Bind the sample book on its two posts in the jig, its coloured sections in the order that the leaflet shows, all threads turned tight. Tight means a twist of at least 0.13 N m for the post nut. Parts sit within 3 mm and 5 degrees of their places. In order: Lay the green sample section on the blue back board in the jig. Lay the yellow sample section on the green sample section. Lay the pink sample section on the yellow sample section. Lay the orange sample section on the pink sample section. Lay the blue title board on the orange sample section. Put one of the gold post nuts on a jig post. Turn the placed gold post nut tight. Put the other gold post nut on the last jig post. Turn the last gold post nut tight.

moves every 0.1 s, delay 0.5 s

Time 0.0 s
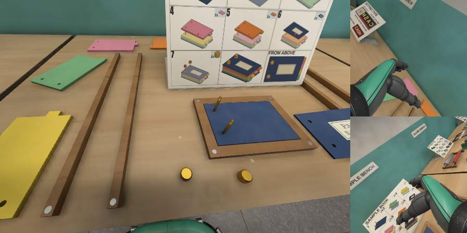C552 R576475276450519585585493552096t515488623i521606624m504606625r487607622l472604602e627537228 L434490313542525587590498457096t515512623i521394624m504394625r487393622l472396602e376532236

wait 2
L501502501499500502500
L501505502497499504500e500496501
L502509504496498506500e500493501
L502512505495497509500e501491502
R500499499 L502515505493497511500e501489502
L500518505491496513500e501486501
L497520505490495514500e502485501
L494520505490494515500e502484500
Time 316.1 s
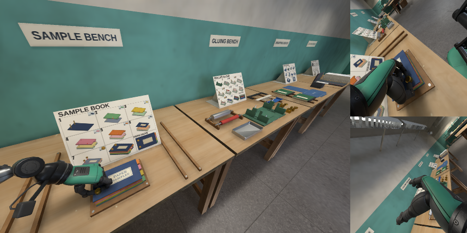C532 R576472273449492586585480549096t515488623i521606624m504606625r487607622l472604602e626547245 L431621308500600500409500458006t517469606i518439608m506456569r490460561l479460555e371546229

Lm500499498r499499499l500499499
hold
hold
Lr500499499
hold
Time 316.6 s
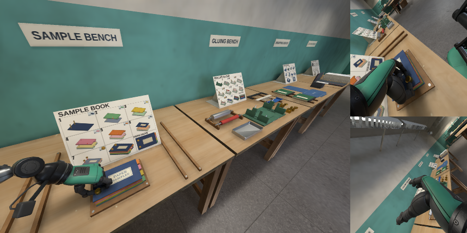C532 R576472273449492586585480549096t515488623i521606624m504606625r487607622l472604602e626547245 L431621308500600500409500458006t517469606i518439608m506456564r491459557l479459552e371546229

hold
Li501505498m500500501r500500501l500500501
Lt500501500i500497500m500500502r500501502
Lt500503500i500495500m500500503r500501503l500501502
Lt501503500l501501502
Lm500500502r500500502l501501502
Lt502500500m500500502r500500502
Ll500500501
Lt501497499i500503499m500500502l500500501
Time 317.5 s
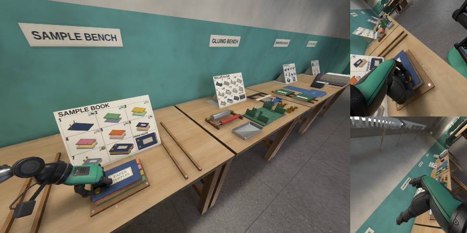C532 R576472273449492586585480549096t515488623i521606624m504606625r487607622l472604602e626547245 L431621307500600500409500458007t517469606i518438608m506455564r490458557l478459552e371546229

Lt500494498i501508498r500500501l500500501
Lt500491497i501511497
Lt498491498i501510498
Lm500500501r500500501l501500501
Lt497491497i502508497
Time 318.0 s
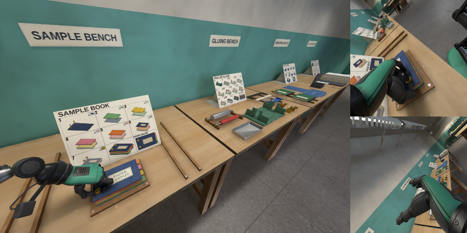C532 R576472273449492586585480549096t515488623i521606624m504606625r487607622l472604602e626547245 L431621307500600500409500458011t519471606i518434608m506455567r490459561l479460554e371546229

Lt497491496i503508496
Lt497491496
Lt497490496i503509496
Lt497489496i502509496
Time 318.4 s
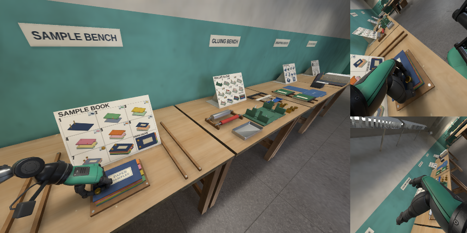C532 R576472273449492586585480549096t515488623i521606624m504606625r487607622l472604602e626547245 L431621307500600500409500458006t518469607i518439608m506455568r490459561l478460555e371546229

Li502510496
Lt499489496
Lt498498500i503503500
Lt497501500i503499500
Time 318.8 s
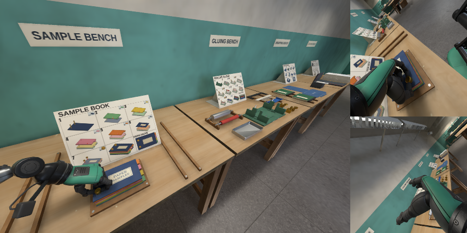C532 R576472273449492586585480549096t515488623i521606624m504606625r487607622l472604602e626547245 L431621307500600500409501458006t514468607i521439608m506455569r490459562l479460556e371546229

Lt496502500i503497500
Lt499503499i501496499
Lt505503499i496495499
Lt511504500i491495500
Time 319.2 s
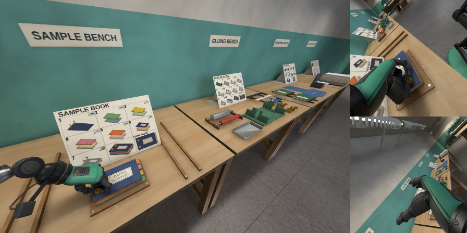C532 R576472273449492586585480549096t515488623i521606624m504606625r487607622l472604602e626547245 L431621307500600500409501458002t508466607i527441608m506455569r490459562l479460556e371546229

Lt512503500i489497500
Lt508501500i492500500
Lt504496499i497505499
Lt501492498i500510498
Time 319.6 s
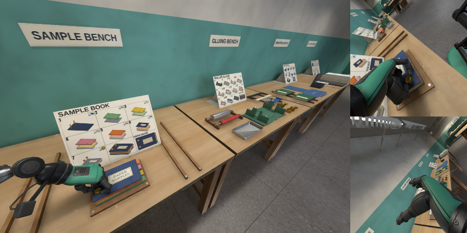C532 R576472273449492586585480549096t515488623i521606624m504606625r487607622l472604602e626547245 L431621307500600500409500458006t506468606i529438608m506455569r490459562l479460556e371546229

Lt501490497i502511497
Lt499492497
Lt498492497
Lt497491497
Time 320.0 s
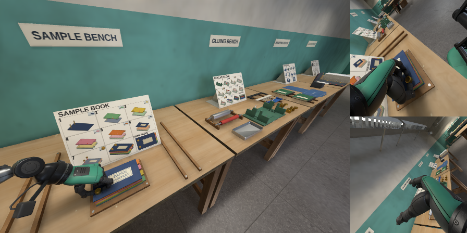C532 R576472273449492586585480549096t515488623i521606624m504606625r487607622l472604602e626547245 L431621307500600500409500458010t518471606i518435608m506455569r490459562l479460556e371546229

Lt497491497i503508497
Lt497490496i503509496
Lt497490496i503509496
Lt498489496i502510496
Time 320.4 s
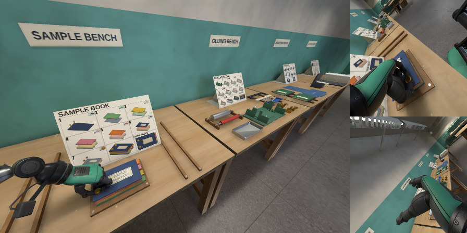C532 R576472273449492586585480549096t515488623i521606624m504606625r487607622l472604602e626547245 L431621308500600500409500458006t518469607i518439608m506455569r490459562l479460556e371546229

hold
Li500510496
Lt497499500i502501500
Lt496502500i503498500
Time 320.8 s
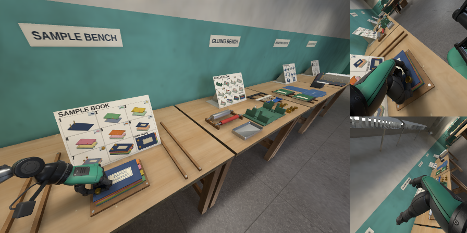C532 R576472273449492586585480549096t515488623i521606624m504606625r487607622l472604602e626547245 L431621307500600500409500458005t513468607i522439608m506455569r490459562l479460556e371546229

Lt497503500i502496500
Lt502504500i498495500
Lt509504500i493495500
Lt513503500i489496500
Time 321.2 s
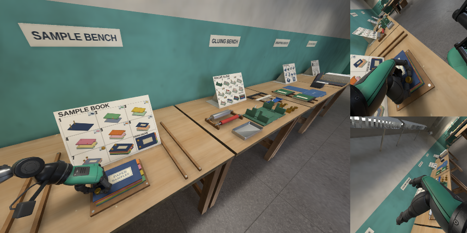C532 R576472273449492586585480549096t515488623i521606624m504606625r487607622l472604602e626547245 L431621307500600500409500458002t508466607i527442608m506455569r490459562l479460556e371546229

Lt511501499i491499499
Lt506498499i495503499
Lt502494498i500508498
Lt500491497i501510497
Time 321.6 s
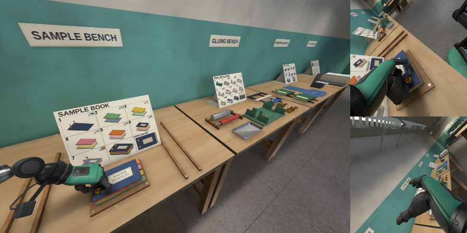C532 R576472273449492586585480549096t515488623i521606624m504606625r487607622l472604602e626547245 L431621307500600500409500458007t507469607i528437608m506455569r490459562l479460556e371546229

Lt498491497i501509497
Lt498492498i501508497
Lt498492497i502508497
Lt497491497i503508497
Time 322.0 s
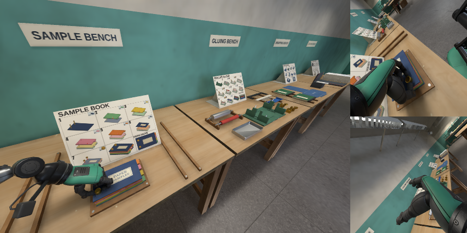C532 R576472273449492586585480549096t515488623i521606624m504606625r487607622l472604602e626547245 L431621307500600500409500458009t519470606i518437608m506455569r490459562l479460556e371546229

Li504509496
Lt497490496
Lt497490496i502510496
Lt498489496i501510496
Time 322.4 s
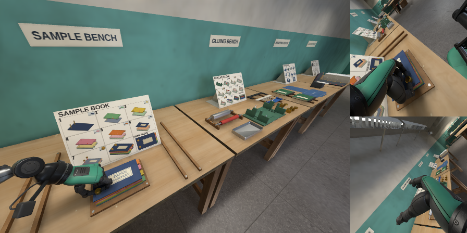C532 R576472273449492586585480549096t515488623i521606624m504606625r487607622l472604602e626547245 L431621307500600500409500458006t517468607i518439608m506455569r490459562l479460556e371546229

Li500510496
Lt497498500i502502500
Lt497501500i503499500
Lt497502500i503497500
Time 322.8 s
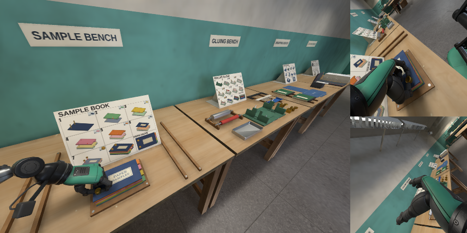C532 R576472273449492586585480549096t515488623i521606624m504606625r487607622l472604602e626547245 L431621307500600500409500458005t513468607i523439608m506455569r490459562l479460556e371546229

Lt501503499i500496499
Lt506504500i494495500
Lt511504500i490495500
Lt511503500i489497500
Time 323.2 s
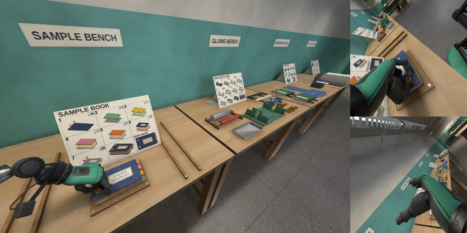C532 R576472273449492586585480549096t515488623i521606624m504606625r487607622l472604602e626547246 L431621307500600500409500458002t507465607i528442609m506455569r490459562l479460556e371546229

L500500500t508500499i494501499
Lt503495498i498506498
Lt501491498i501510498
Lt498491498i501510497
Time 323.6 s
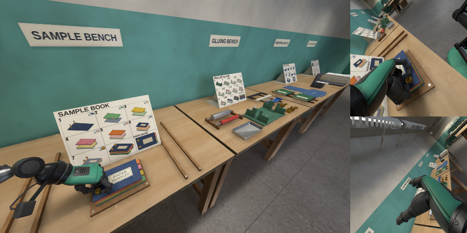C532 R576472273449492586585480549096t515488623i521606624m504606625r487607622l472604602e626547245 L431621307500600500409500458008t510469606i526437608m506455569r490459562l479460556e371546229

hold
Lt498492497
Lt498492497i503508497
Lt497491496i503509496
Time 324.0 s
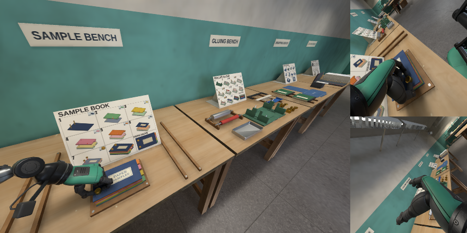C532 R576472273449492586585480549096t515488623i521606624m504606625r487607622l472604602e626547245 L431621307500600500409500458008t519469606i518438607m506455569r490459562l479460556e371546229

Lt497490497i504509497
Lt498490497
Lt498489497i502510496
hold
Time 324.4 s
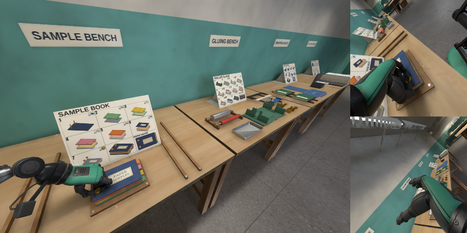C532 R576472273449492586585480549096t515488623i521606624m504606625r487607622l472604602e626547246 L431621307500600500409500458006t517468607i518439608m506455569r490459562l479460556e371546229

Lt497497499i503503499
Lt497500499i503500499
Lt496502499i504498499
Lt498503500i501497500
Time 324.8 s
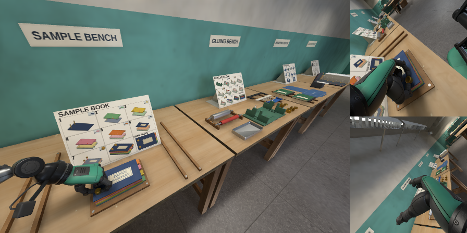C532 R576472273449492586585480549096t515488623i521606624m504606625r487607622l472604602e626547246 L431621308500600500409501458005t512467607i524440609m506455569r490459562l479460556e371546229

Lt504504500i497496500
Lt509504500i491495500
Lt512503500i489496500
Lt510501500i492499500
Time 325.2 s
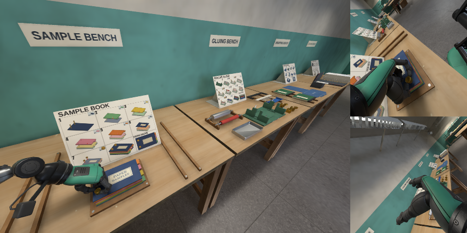C532 R576472273449492586585480549096t515488623i521606624m504606625r487607622l472604602e626547245 L431621307500600500409500458002t507466607i528441608m506455569r490459562l479460556e371546229

Lt505497499i496504499
Lt502493498i500509498
Lt500490497i501511497
Lt499492497
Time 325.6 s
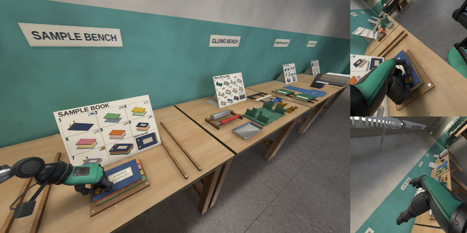C532 R576472273449492586585480549096t515488623i521606624m504606625r487607622l472604602e626547245 L431621308500600500409500458009t512470606i524436608m506455569r490459562l479460556e371546229

Lt498492497
Lt497492497i502508497
Lt497491497i503508497
Lt497491496i504509496
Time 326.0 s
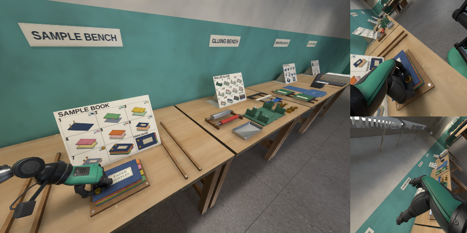C532 R576472273449492586585480549096t515488623i521606624m504606625r487607622l472604602e626547245 L431621308500600500409500458007t519469606i518438608m506455569r490459562l479460556e371546229

Lt497490496
Lt498489496i502510496
Lt499489497i501510496
hold
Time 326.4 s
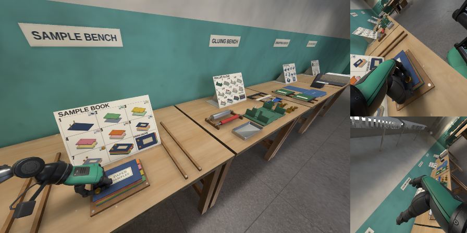C532 R576472273449492586585480549096t515488623i521606624m504606625r487607622l472604602e626547245 L431621307500600500409500458006t516468607i518439608m506455569r490459562l479460556e371546229

Lt497499499i502501499
Lt496502499i503498499
hold
Lt501503500i499496500
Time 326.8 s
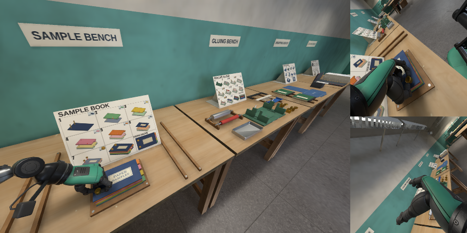C532 R576472273449492586585480549096t515488623i521606624m504606625r487607622l472604602e626547245 L431621307500600500409500458004t510467607i524440608m506455569r490459562l479460556e371546229

Lt508504500i494495500
Lt512504500i489495500
Lt512503500
Lt507499500i494502500
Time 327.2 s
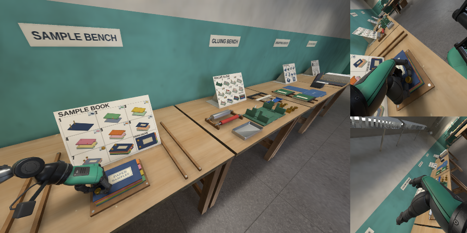C532 R576472273449492586585480549096t515488623i521606624m504606625r487607622l472604602e626547245 L431621307500600500409500458003t506466606i529440608m506455569r490459562l479460556e371546229

Lt503494499i499507499
Lt500491498i501511498
Lt498491497i501510497
Li501508497
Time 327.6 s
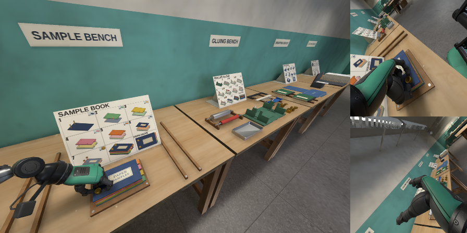C532 R576472273449492586585480549096t515488623i521606624m504606625r487607622l472604602e626547245 L431621308500600500409500458010t514471606i521435608m506455569r490459562l479460556e371546229

Lt498492497i502508496
Lt498491497i503508496
Lt497491497
Lt497490496i503509496
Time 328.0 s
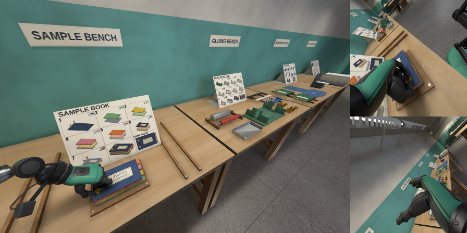C532 R576472273449492586585480549096t515488623i521606624m504606625r487607622l472604602e626547245 L431621308500600500409500458006t519469606i518439608m506455569r490459562l479460556e371546229

Lt497490496i503510496
Lt498489496
Li500510496
Lt497498500i502502500
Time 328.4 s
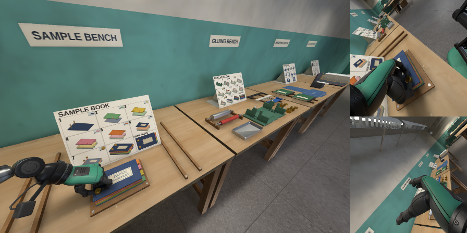C532 R576472273449492586585480549096t515488623i521606624m504606625r487607622l472604602e626547245 L431621308500600500409501458006t516468607i520439608m506455569r490459562l479460556e371546229

Lt496501500i503500500
Lt496502499i503498499
Lt500503499i501497499
Lt505503500i495495500
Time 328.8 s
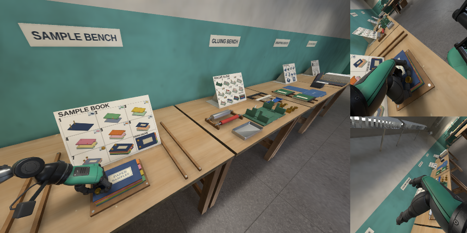C532 R576472273449492586585480549096t515488623i521606624m504606625r487607622l472604602e626547245 L431621307500600500409500458003t510466607i526441608m506455569r490459562l479460556e371546229

Lt511504500i491495500
Lt512503500i489496500
Lt509501500i493500500
Lt504496499i497505499
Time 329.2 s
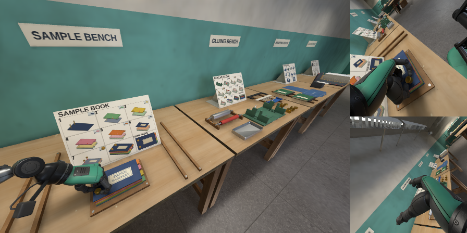C532 R576472273449492586585480549096t515488623i521606624m504606625r487607622l472604602e626547245 L431621308500600500409500458004t505467606i529440608m506455569r490459562l479460556e371546229

Lt501492498i501510498
Lt500490497i501510497
Lt498492498
hold
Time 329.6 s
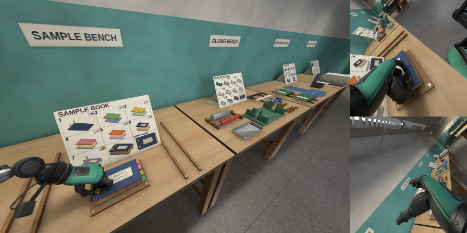C532 R576472273449492586585480549096t515488623i521606624m504606625r487607622l472604602e626547245 L431621308500600500409500458011t517471606i519435608m506455569r490459562l479460556e371546229

Lt497492497i502508496
Lt497491496i503509496
Lt497491496i504509496
Lt497490496i504509496
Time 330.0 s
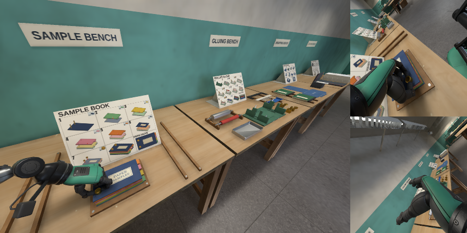C532 R576472273449492586585480549096t515488623i521606624m504606625r487607622l472604602e626547245 L431621308500600500409500458006t519469606i518439608m506455569r490459562l479460556e371546229

Lt498489497i503510496
Lt499489497
Li498510496
Lt497500499i502501499
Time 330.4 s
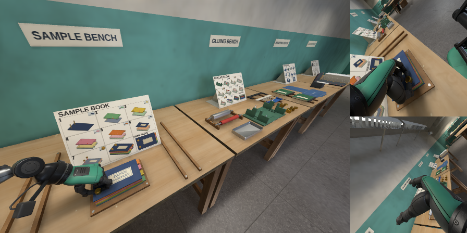C532 R576472273449492586585480549096t515488623i521606624m504606625r487607622l472604602e626547245 L431621307500600500409501458006t515468607i520439608m506455569r490459562l479460556e371546229

Lt496502499i503498499
Lt497503499i502497499
Lt502503500i498495500
Lt508504500i492495500
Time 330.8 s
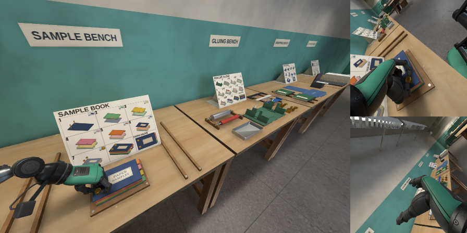C532 R576472273449492586585480549096t515488623i521606624m504606625r487607622l472604602e626547245 L431621308500600500409501458002t509466607i527441608m506455569r490459562l479460556e371546229

Lt512503500i489496500
Lt511502500
Lt507498499i496503499
Lt502494498i499508498
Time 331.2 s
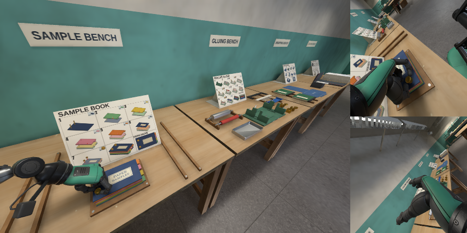C532 R576472273449492586585480549096t515488623i521606624m504606625r487607622l472604602e626547245 L431621308500600500409500458005t505467606i529439608m506455569r490459562l479460556e371546229

Lt500491498i501511498
Lt498491498i501509498
hold
Lt498492497i502508497
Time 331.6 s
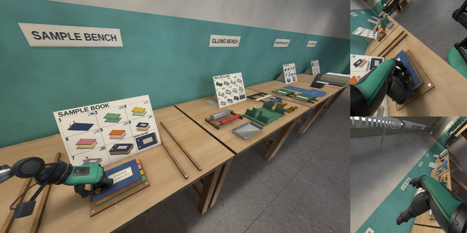C532 R576472273449492586585480549096t515488623i521606624m504606625r487607622l472604602e626547245 L431621308500600500409500458010t518471606i518435608m506455569r490459562l479460556e371546229

Lt498491496i503508496
Lt497491496
Lt497490496i503509496
Lt498490496i503510496
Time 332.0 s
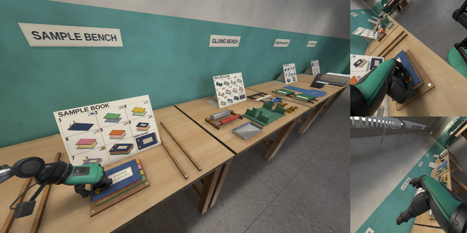C532 R576472273449492586585480549096t515488623i521606624m504606625r487607622l472604602e626547245 L431621308500600500409500458006t518469607i518439608m506455569r490459562l479460556e371546229

Lt499489496
Li500510496
Lt497498500i502502500
Lt496501500i503499500
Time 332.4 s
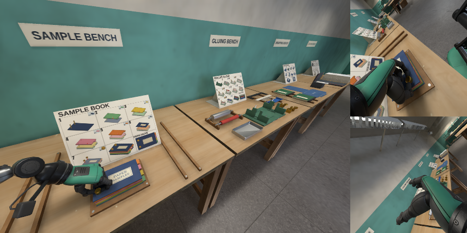C532 R576472273449492586585480549096t515488623i521606624m504606625r487607622l472604602e626547245 L431621307500600500409500458005t514468607i521439608m506455569r490459562l479460556e371546229

Lt496502500i503497500
Lt500503499i500496499
Lt506504500i494495500
Lt512504500i490495500
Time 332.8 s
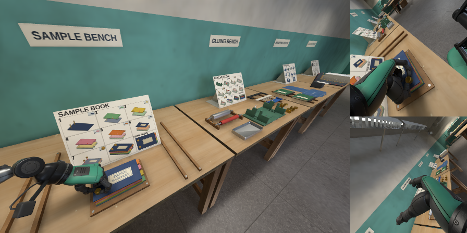C532 R576472273449492586585480549096t515488623i521606624m504606625r487607622l472604602e626547245 L431621307500600500409500458002t509466607i527441608m506455569r490459562l479460556e371546229

Lt512503500i490497500
Lt508500499i494501499
L500500500t503495499i498506499
Lt501491498i501510498
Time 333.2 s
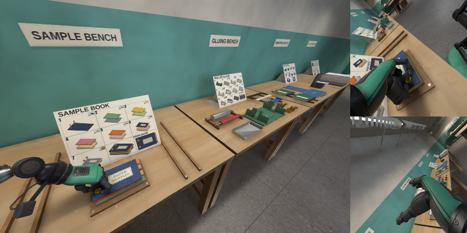C532 R576472273449492586585480549096t515488623i521606624m504606625r487607622l472604602e626547245 L431621307500600500409500458006t506468606i529438608m506455569r490459562l479460556e371546229

Lt498491498i501510498
Li501508497
Lt498492497
Lt498492496i503508496
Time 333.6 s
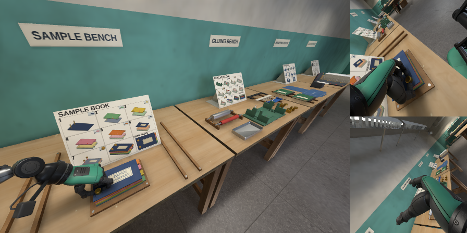C532 R576472273449492586585480549096t515488623i521606624m504606625r487607622l472604602e626547245 L431621308500600500409500458010t519471606i518435608m506455569r490459562l479460556e371546229

Lt497491496i503509496
Li504509496
Lt497490497i503510496
Lt498489497
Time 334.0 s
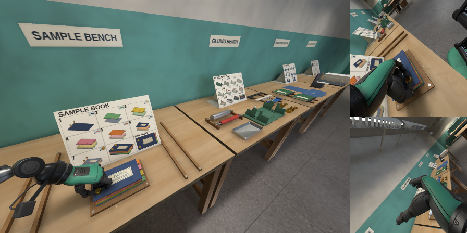C532 R576472273449492586585480549096t515488623i521606624m504606625r487607622l472604602e626547246 L431621308500600500409500458006t517468607i518439608m506455569r490459562l479460556e371546229

Lt499489497i500510496
Lt497497499i502503499
Lt497500499i503500499
Lt496502499i503498499
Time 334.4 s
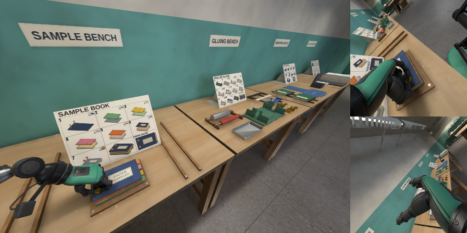C532 R576472273449492586585480549096t515488623i521606624m504606625r487607622l472604602e626547245 L431621308500600500409501458005t513468607i522439608m506455569r490459562l479460556e371546229

Lt499503500i501497500
Lt503504500i496495500
Lt509504500i491495500
Lt512503500i489496500
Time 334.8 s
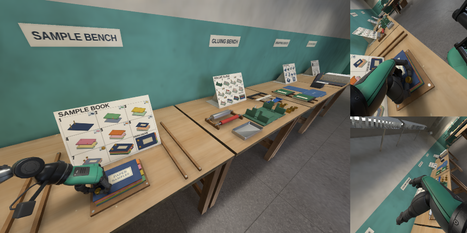C532 R576472273449492586585480549096t515488623i521606624m504606625r487607622l472604602e626547246 L431621307500600500409500458002t508465607i528441608m506455569r490459562l479460556e371546229

Lt510501500i492499500
Lt506497499i497504499
Lt502493498i500509498
Lt500490497i501511497
